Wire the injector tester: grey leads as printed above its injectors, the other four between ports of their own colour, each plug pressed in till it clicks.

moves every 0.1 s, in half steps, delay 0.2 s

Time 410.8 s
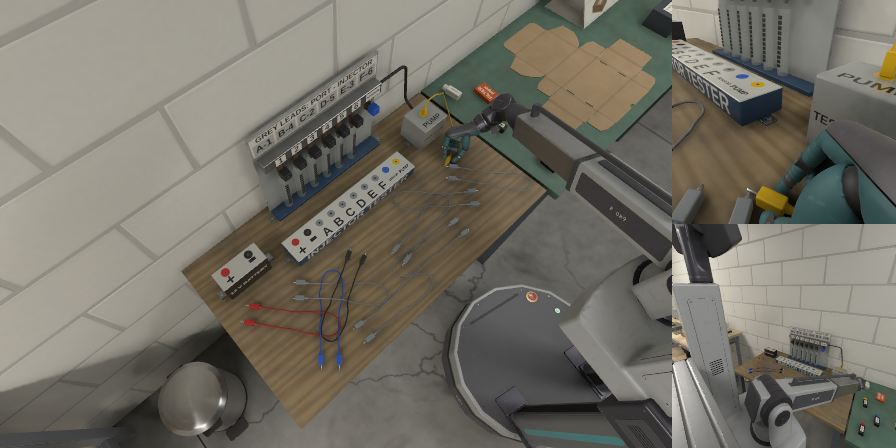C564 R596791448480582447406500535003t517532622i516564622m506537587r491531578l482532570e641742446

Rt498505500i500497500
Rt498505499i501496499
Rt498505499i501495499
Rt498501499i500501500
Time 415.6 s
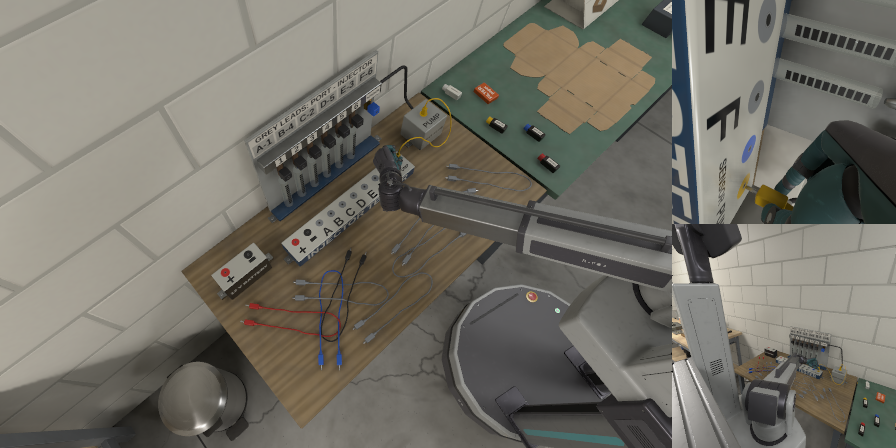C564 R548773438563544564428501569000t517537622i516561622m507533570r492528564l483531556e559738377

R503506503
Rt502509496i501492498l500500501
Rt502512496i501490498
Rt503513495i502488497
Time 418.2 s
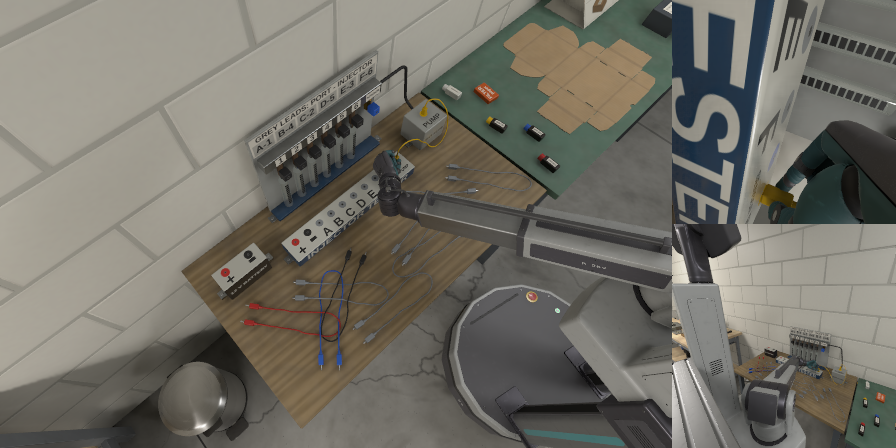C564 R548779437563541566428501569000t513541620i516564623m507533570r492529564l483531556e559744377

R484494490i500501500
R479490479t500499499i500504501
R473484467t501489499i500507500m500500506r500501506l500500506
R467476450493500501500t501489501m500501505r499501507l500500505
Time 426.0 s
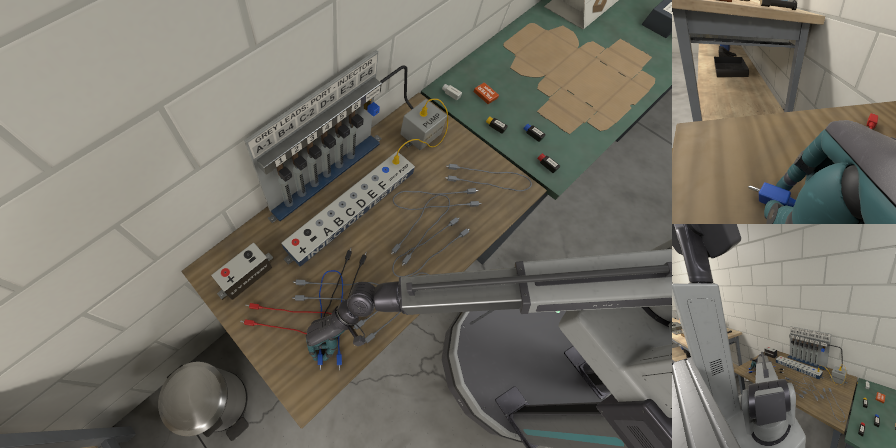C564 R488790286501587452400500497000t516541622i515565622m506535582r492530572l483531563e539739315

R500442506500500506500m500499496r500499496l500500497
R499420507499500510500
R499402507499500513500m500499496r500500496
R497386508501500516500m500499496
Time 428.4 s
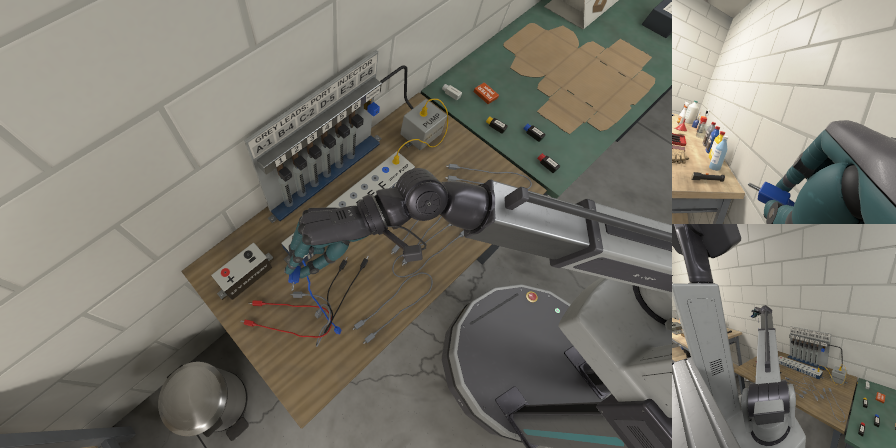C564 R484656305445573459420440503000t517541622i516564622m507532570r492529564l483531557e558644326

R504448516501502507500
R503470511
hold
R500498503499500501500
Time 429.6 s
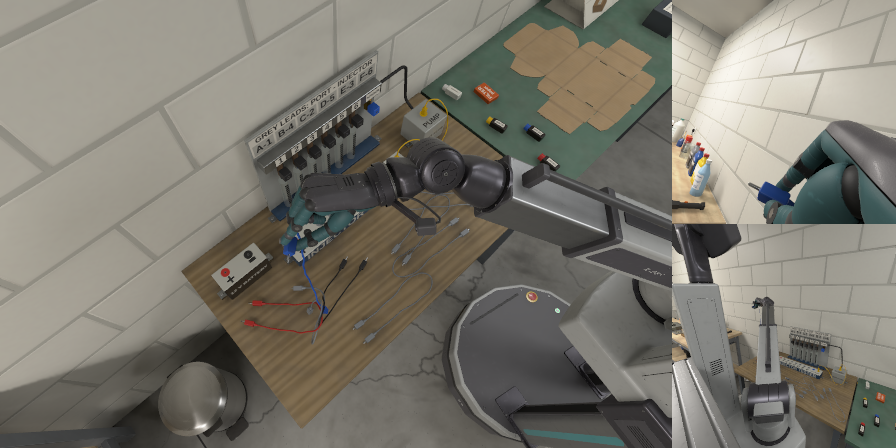C564 R485639309438568460425434504000t517541622i516564622m507532570r492529564l483531557e559633329

hold
hold
hold
hold
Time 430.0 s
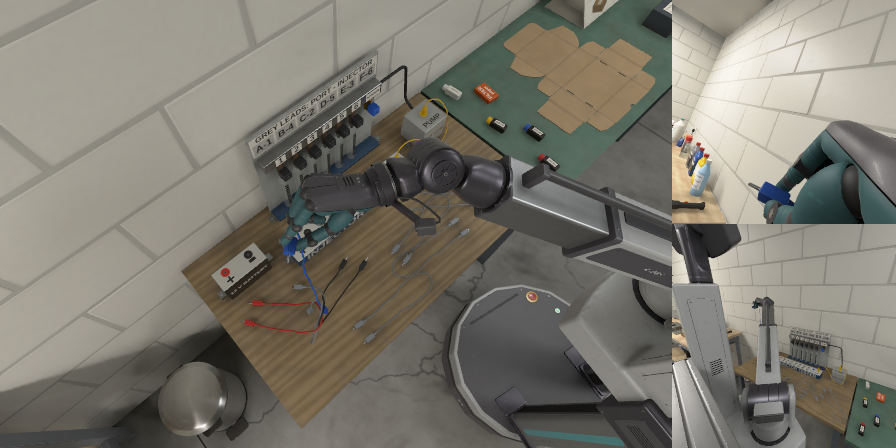C564 R485639309438568460425434504000t517541622i516564622m507532570r492529564l483531557e559633329

hold
hold
hold
hold
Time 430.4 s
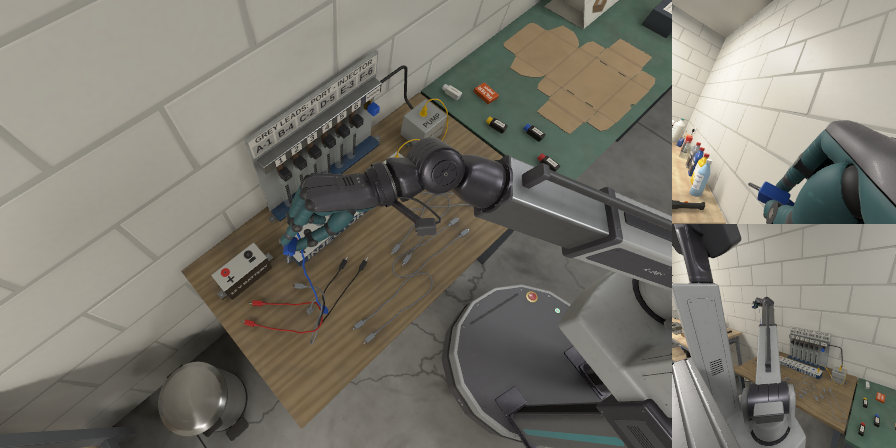C564 R485639309438568460425434504000t517541622i516564622m507532570r492529564l483531557e559633329

R504496504
R517488517500502503500
R535478533500506506500
R554468548501508507500
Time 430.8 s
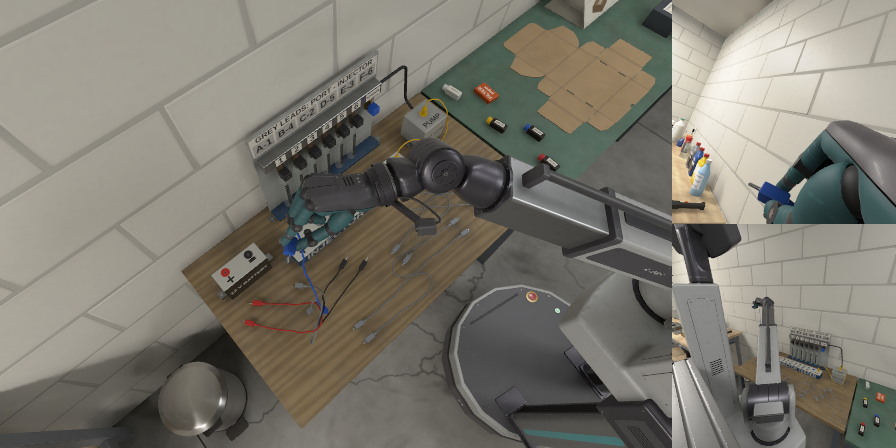C564 R485639309438568460425434504000t517541622i516564622m507532570r492529564l483531557e559633329

R566462558503510508500
R575460569501512510500
R579462574501514510500
R574468568503514508500
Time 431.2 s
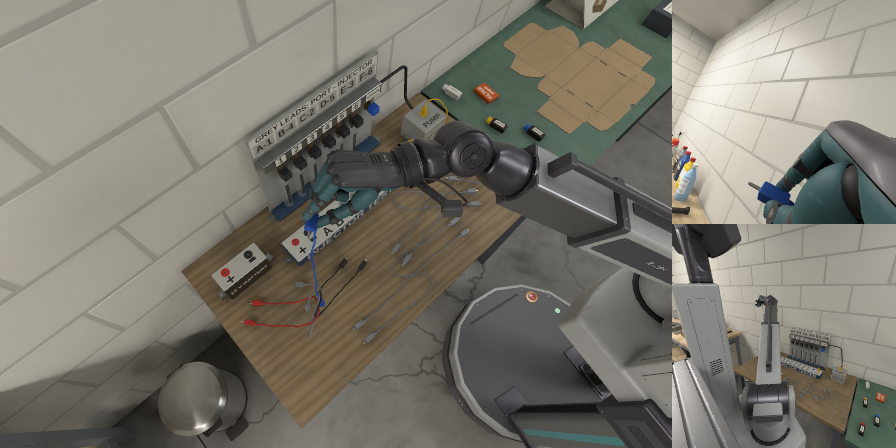C564 R495633317433565464429430507000t517541622i516564622m507532570r492529564l483531557e570631333

R562476559501512507500
R548482548501508504500
R535488535501506504500
R520492520
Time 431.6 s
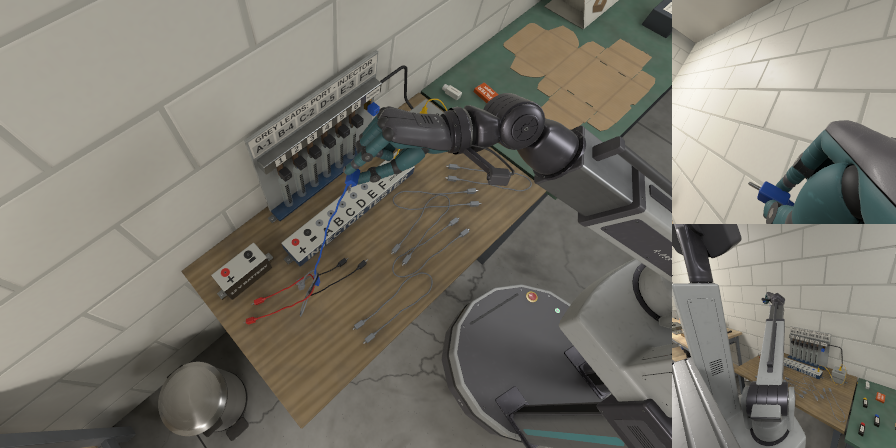C564 R510626331426561472434426512000t517541622i516564622m507532570r492529564l483531557e586629340

R507496510
R501498507500502500500
R501500504
hold
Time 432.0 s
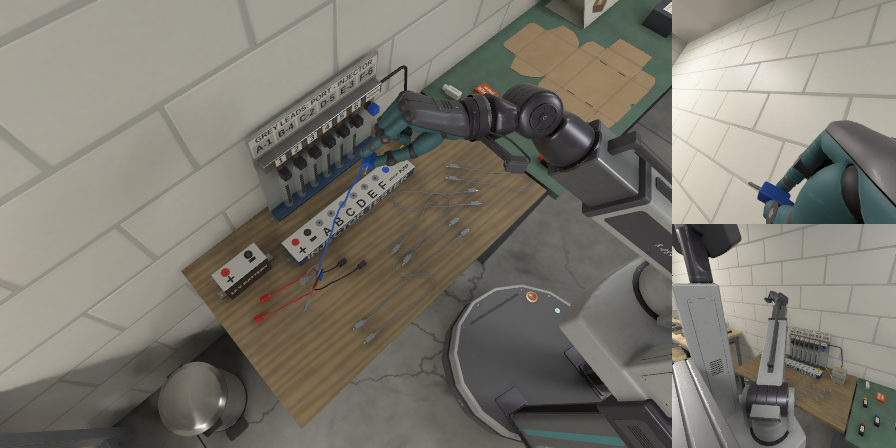C564 R514624336424559474436424514000t517541622i516564622m507532570r492529564l483531557e591628342

hold
hold
hold
hold
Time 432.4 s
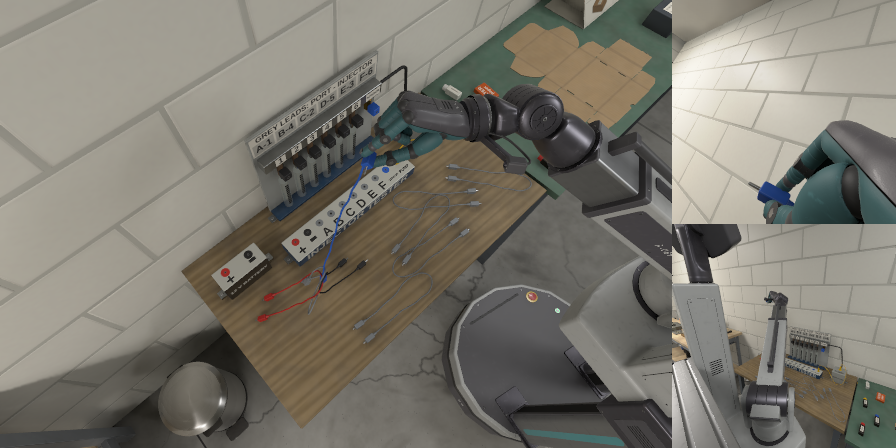C564 R514624336424559475436424514000t517541622i516564622m507532570r492529564l483531557e591628342

hold
hold
hold
hold
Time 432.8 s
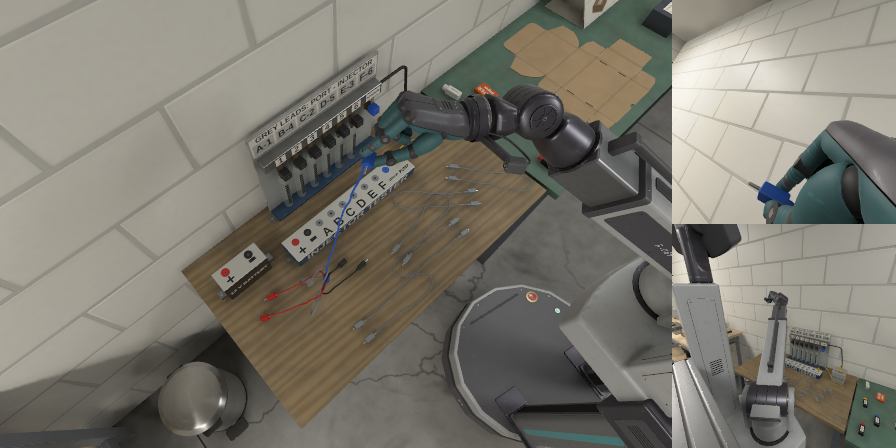C564 R514624336424559475436424514000t517541622i516564622m507532570r492529564l483531557e591628342

hold
hold
hold
hold
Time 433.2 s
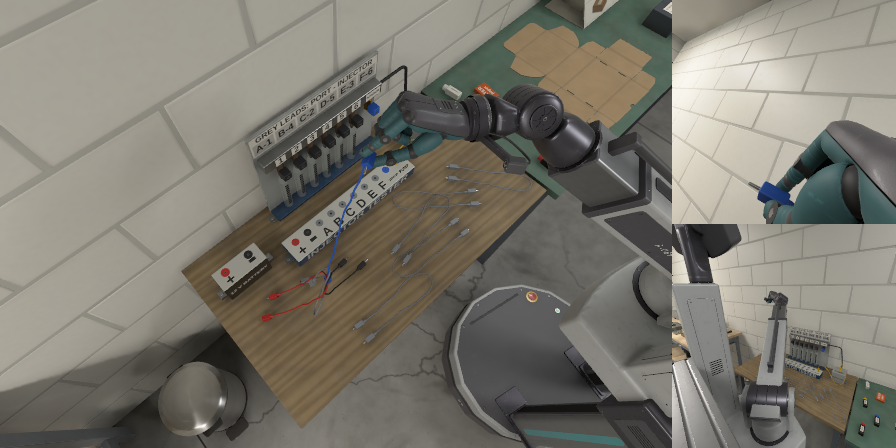C564 R514624336424559475436424514000t517541622i516564622m507532570r492529564l483531557e591628342

hold
hold
hold
hold
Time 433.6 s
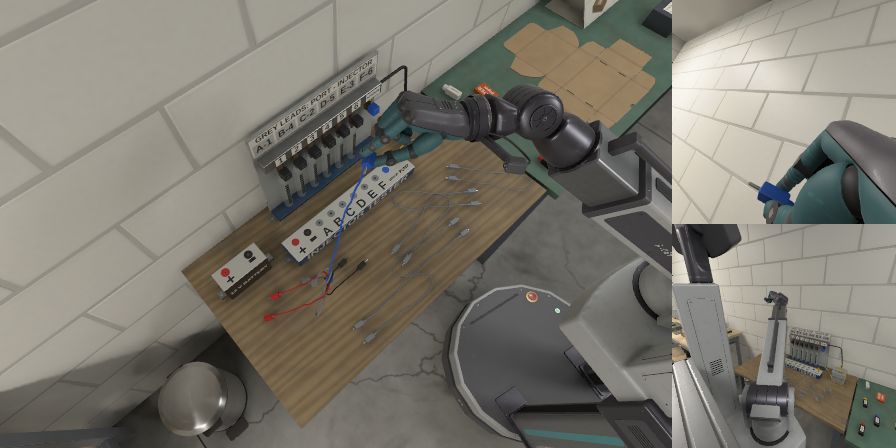C564 R514624336424559475436424514000t517541622i516564622m507532570r492529564l483531557e591628342

hold
hold
hold
hold
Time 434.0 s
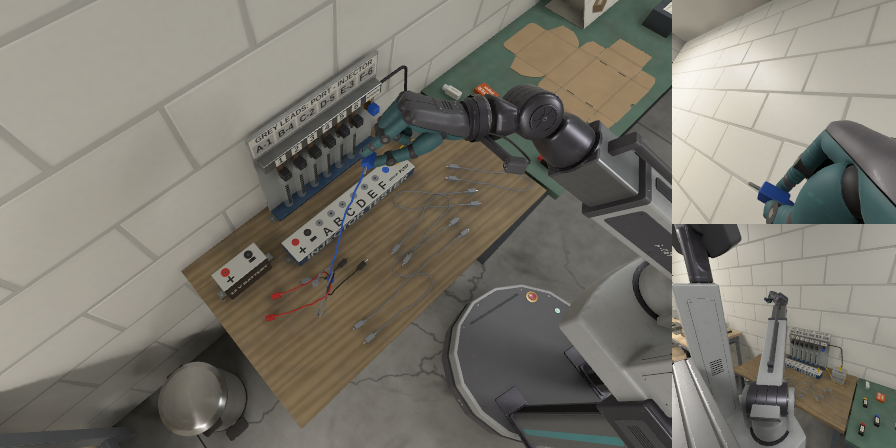C564 R514624336424559475436424514000t517541622i516564622m507532570r492529564l483531557e591628342

hold
hold
hold
hold
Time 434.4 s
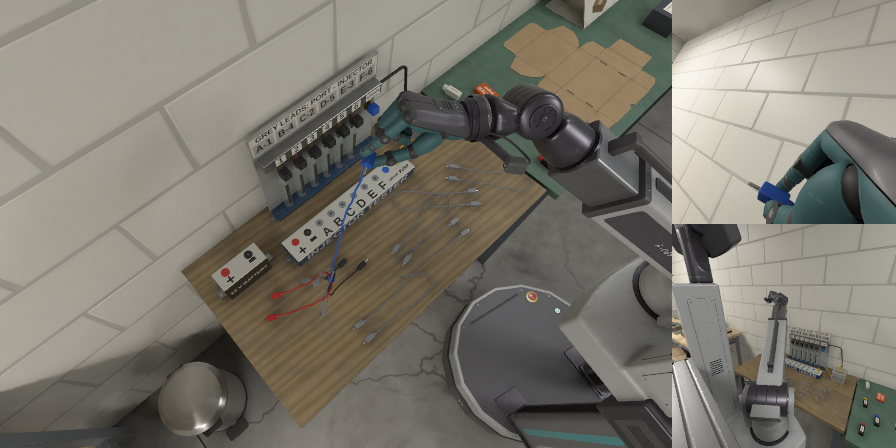C564 R514624336424559475436424514000t517541622i516564622m507532570r492529564l483531557e591628342

hold
hold
hold
hold
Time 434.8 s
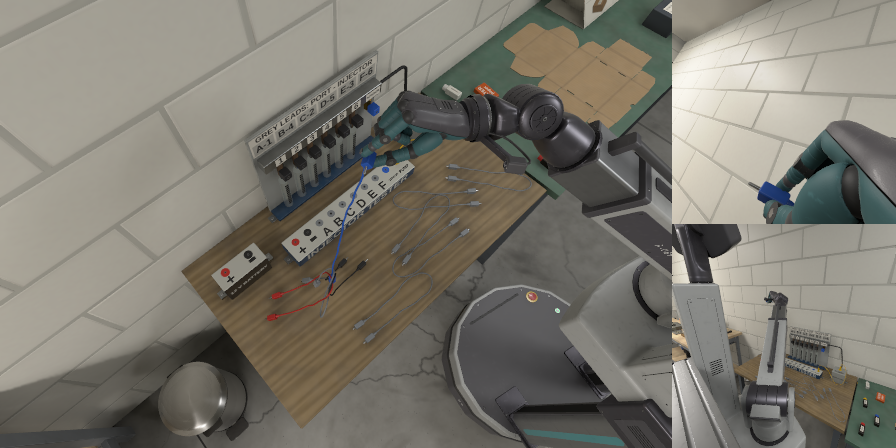C564 R514624336424559475436424514000t517541622i516564622m507532570r492529564l483531557e591628342

hold
hold
hold
hold
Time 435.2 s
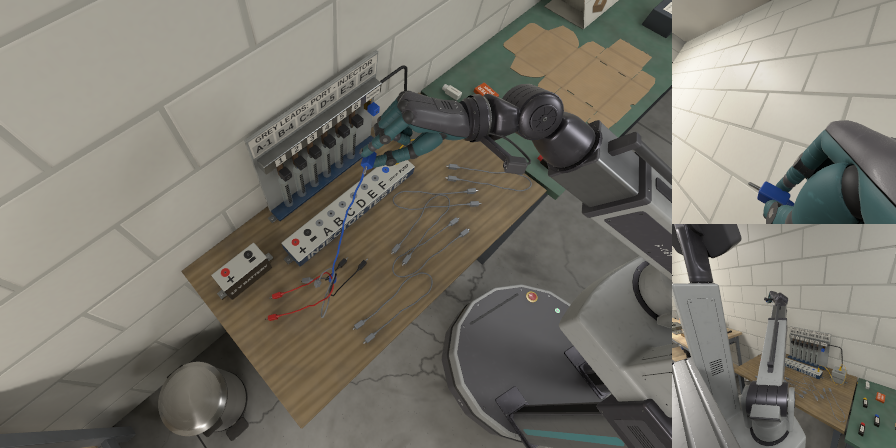C564 R514624336424559475436424514000t517541622i516564622m507532570r492529564l483531557e591628342

hold
R514518517499502499500
R528538531499506496500
R542558542500510492500
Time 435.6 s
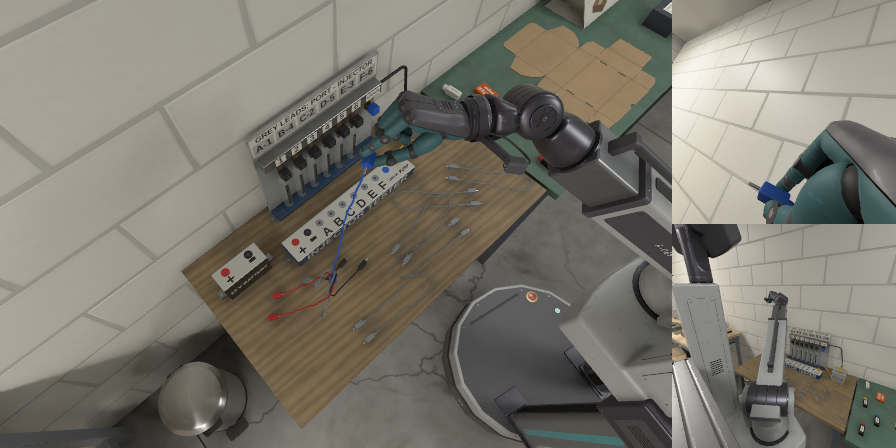C564 R514624336424559475436424514000t517541622i516564622m507532570r492529564l483531557e591628342

R549572550501514484500
R557582557503516475500
R558588561503518466500
R558590561503520458500
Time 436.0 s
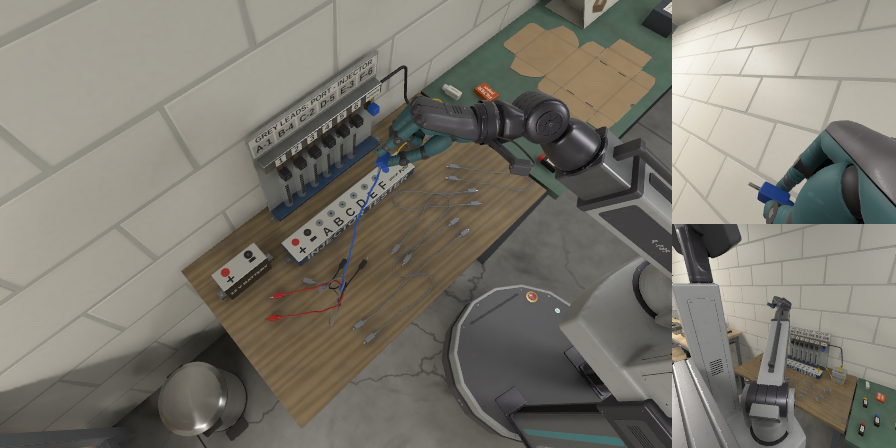C564 R522635343426564479433428519000t517541622i516564622m507532570r492529564l483531557e599636345

R555590561501522451500
R554590559500528446500
R554592559500534446500
R554594559500538449500
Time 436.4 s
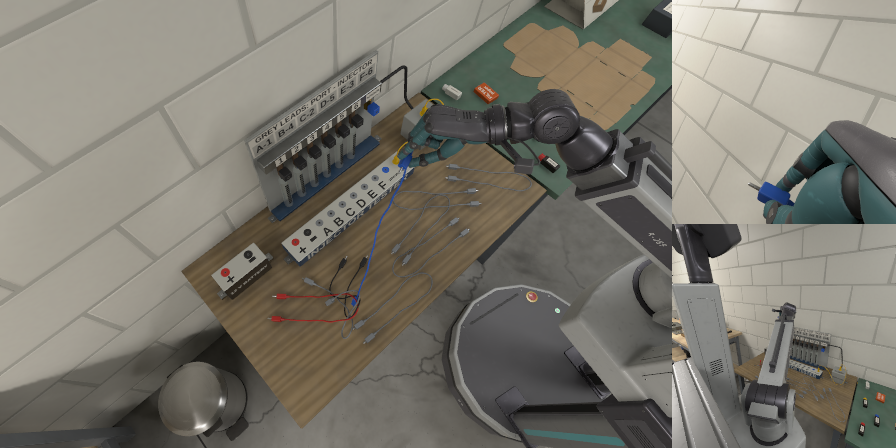C564 R535655356445583489419449528000t517541622i516564622m507532570r492529564l483531557e606641348

R552596561503542452500
R552596561506544455500
R552596561507544456500
R551598559507544459500
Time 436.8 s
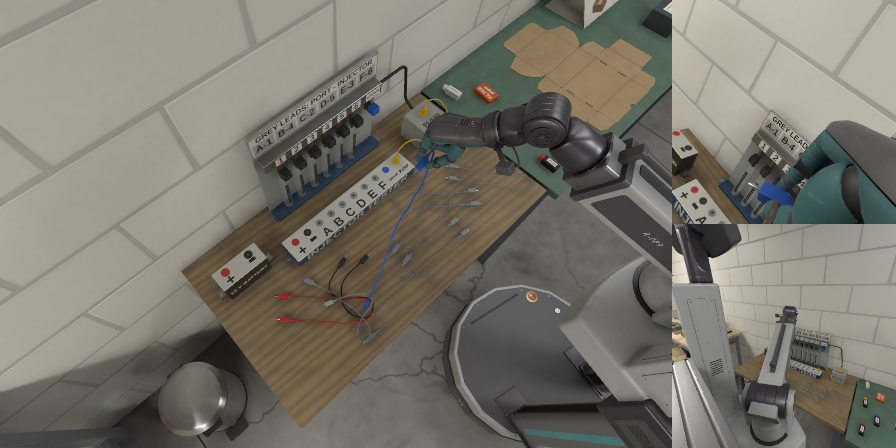C564 R546673366472596498415476547000t517541622i516564622m507532570r492529564l483531557e606644348

R551598559508544460500
R549598558510540465500
R549598558511534469500
R547588552510526476500
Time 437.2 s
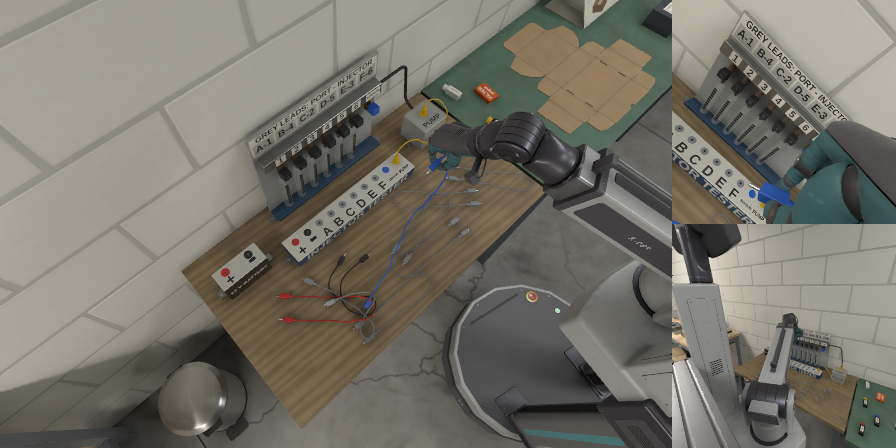C564 R558694379502600507430496572000t517541622i516564622m507532570r492529564l483531557e600655349

R540574545506516483500
R530558535506506494500
R521544527506498503500
R511524517
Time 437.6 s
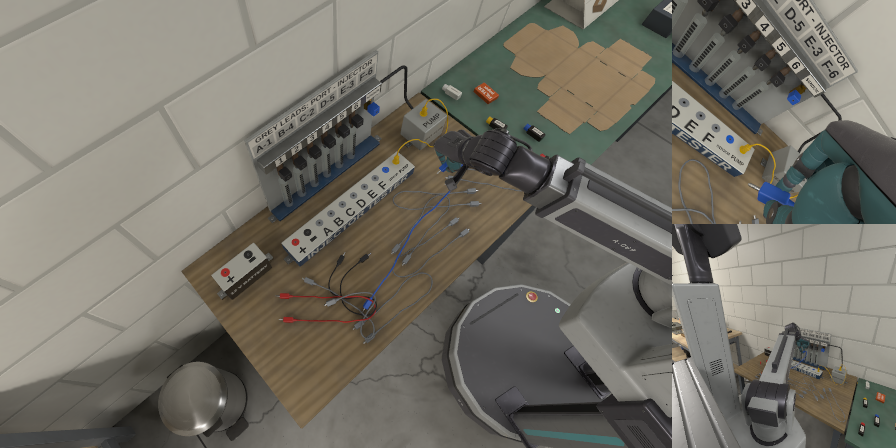C564 R569713390523597510448503585000t517541622i516564622m507532570r492529564l483531557e598669354

hold
R500500503t500514494i502488497r499500498
Rt499509497i501494499
Rt500510496
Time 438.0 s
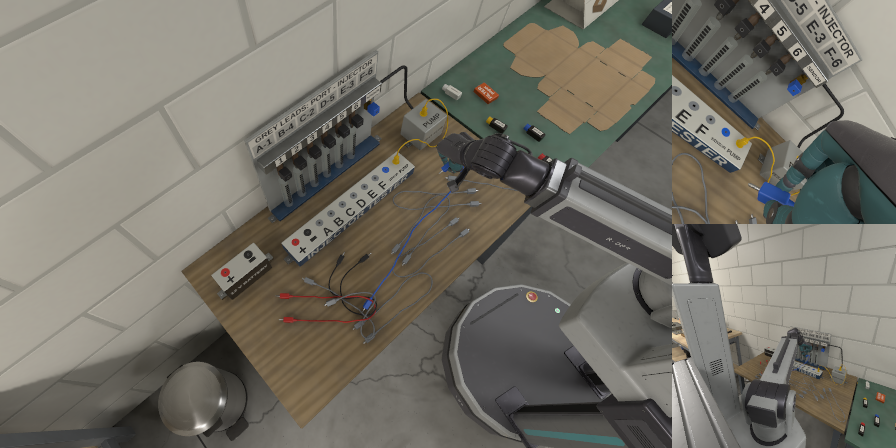C564 R573721395523597513448501586000t517541622i516564622m507532570r492529564l483531557e601675355

Rt500510496
hold
hold
hold
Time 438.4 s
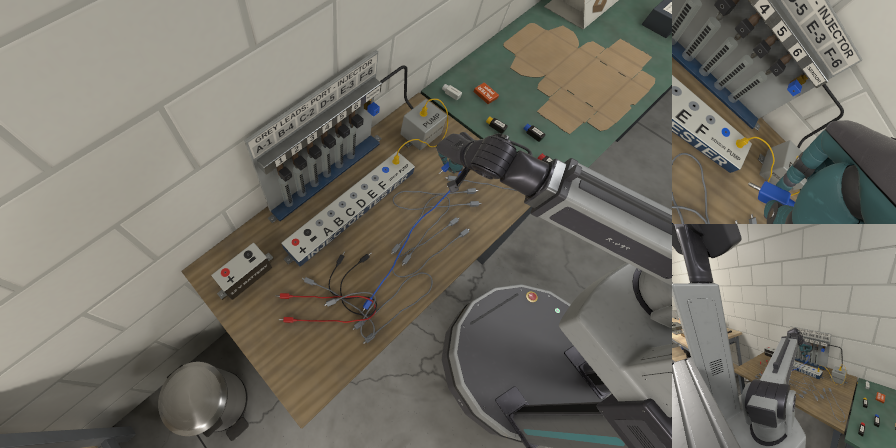C564 R573721394523597513448501586000t517541622i516565623m507532570r492529564l483531556e601675355

hold
hold
hold
R513510510496508493500
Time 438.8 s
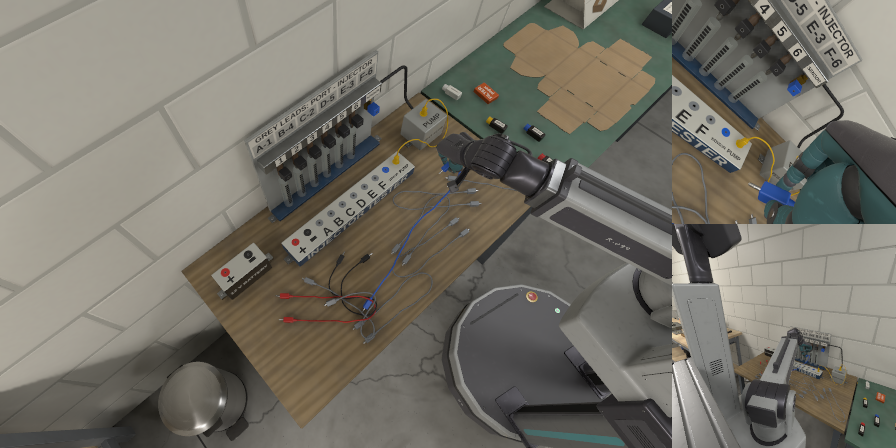C564 R573721394523597513448501586000t517541622i516565623m507532570r492529564l483531556e601675355

R525522520490514484500
R541540535487516482500
R549558547490514484500i501491498
R545578557496504490500
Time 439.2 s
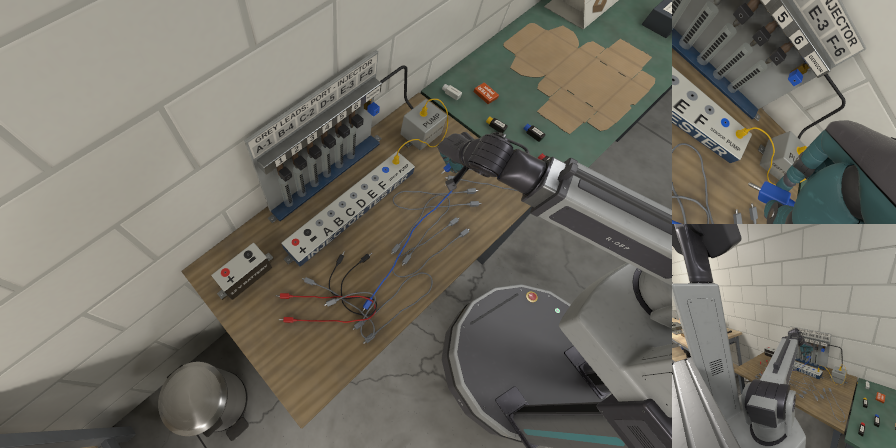C564 R576723396528596509453506588000t517541622i516565623m507532570r492529564l483531556e600675358

R525588557506492494500t501513495i502488498
R482588544517478494500t501514494i502486497
R435578525527468490500t501516493i502483496
R401562508533464482500t502518491i503481495
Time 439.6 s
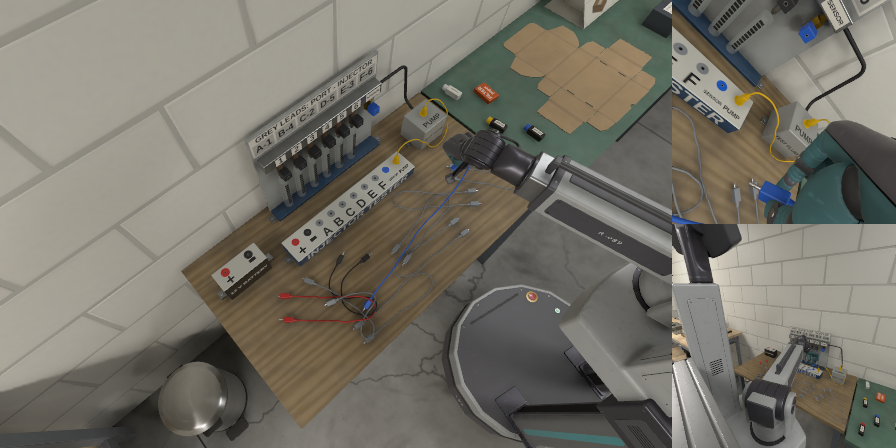C564 R584736405536593503458513590000t517541622i515565623m507532570r492529564l483531556e602687367

R385546496534466475500t502520490i503479494
R380538490535470470500
R378538494535472470500
R383542510535476470500
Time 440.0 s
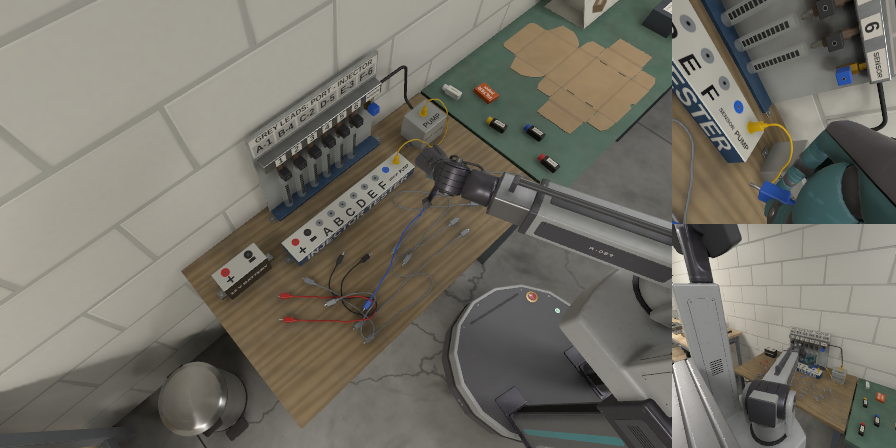C564 R570751410543586529440503580000t517542622i515565623m507532570r492529564l483531556e587703363

R394548527534482472500
R422552549530490476500
R452552568523498480500
R484542572514504486500
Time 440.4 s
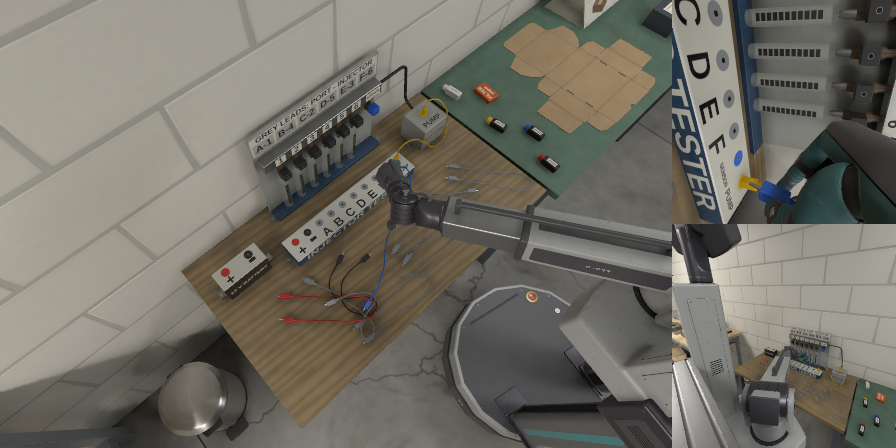C564 R546759411552564557427500568000t517542622i515565623m507532570r492529564l483531556e562720358

R506530565508506492500
R516520550503504497500
R514512534500504500500t500513495i502486497
R507504518500502500500t500508497i501491498
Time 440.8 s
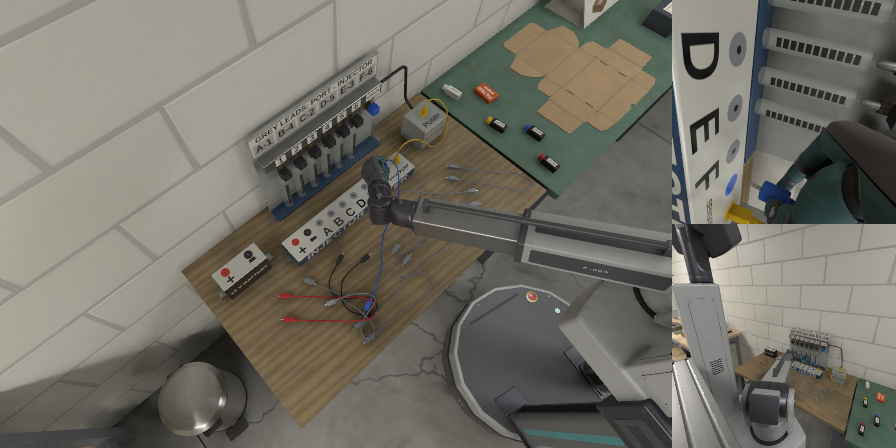C564 R538769425560547565427500568000t517542622i515565623m507532570r492529564l483531556e552734367

hold
hold
hold
hold
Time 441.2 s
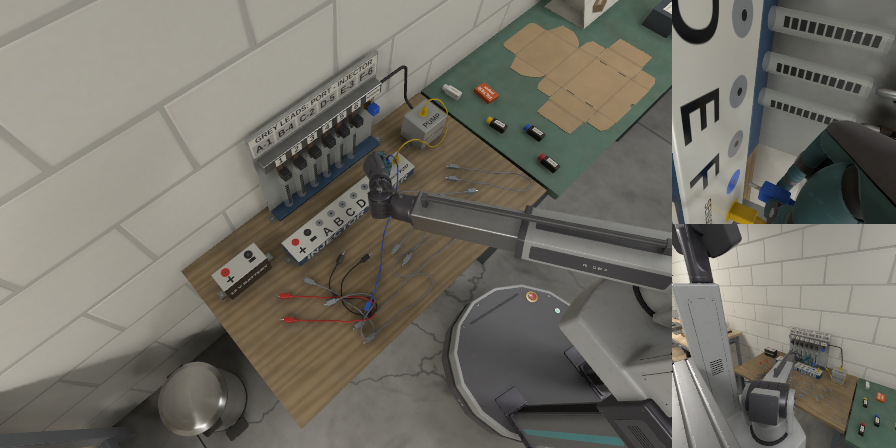C564 R539771430561546564428500569000t517541622i515566623m507532570r492529564l483531556e552735371

R501500501
hold
R503502500
hold
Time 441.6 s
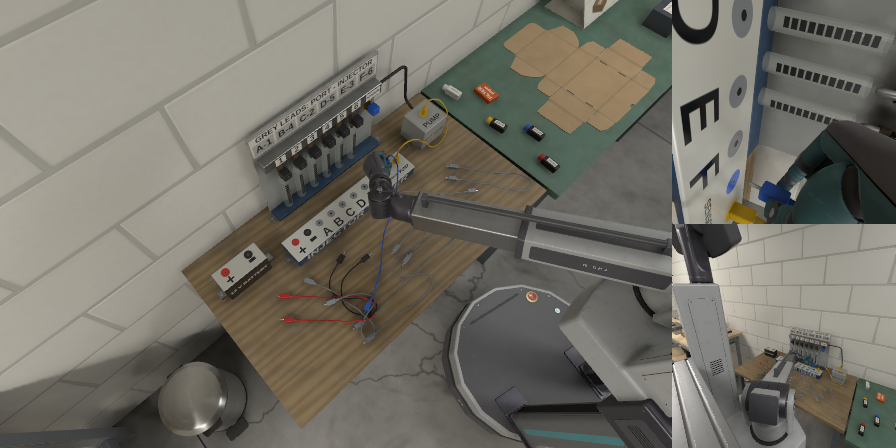C564 R539771430561546564428500569000t517541622i515566623m507532570r492529564l483531556e552735371

hold
hold
hold
hold
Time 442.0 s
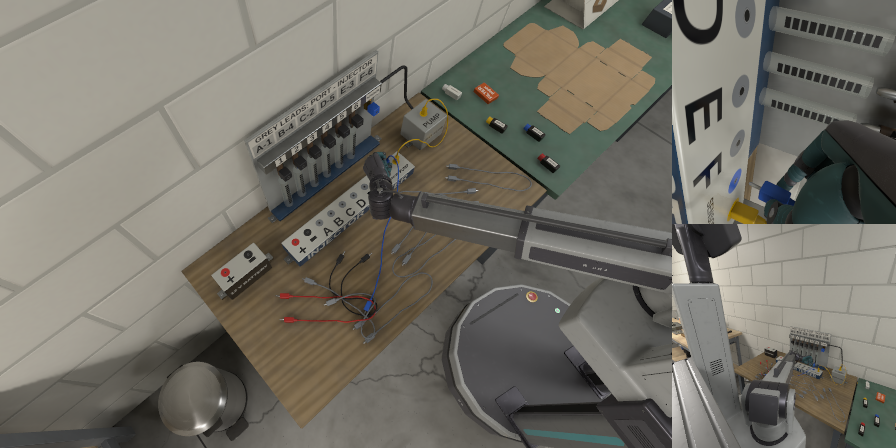C564 R540771430561546564428500569000t517541622i515566623m507532570r492529564l483531556e552736371

hold
hold
hold
hold
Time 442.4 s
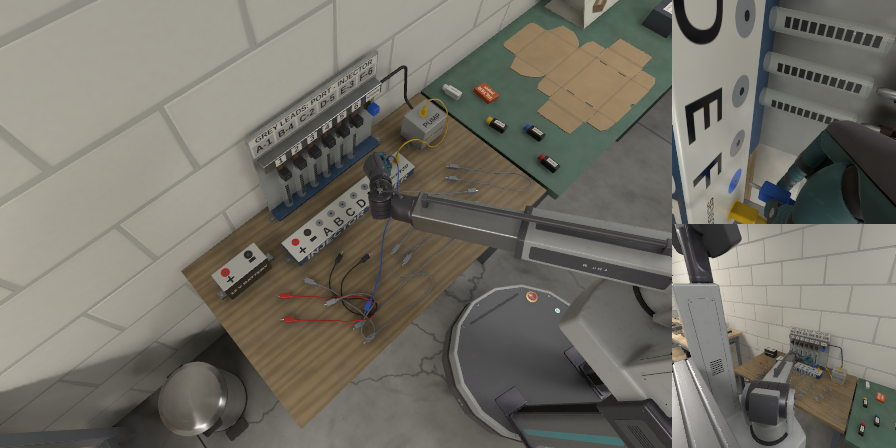C564 R540771430561546564428500569000t517541622i515566623m507532570r492529564l483531556e552736371

hold
hold
hold
hold
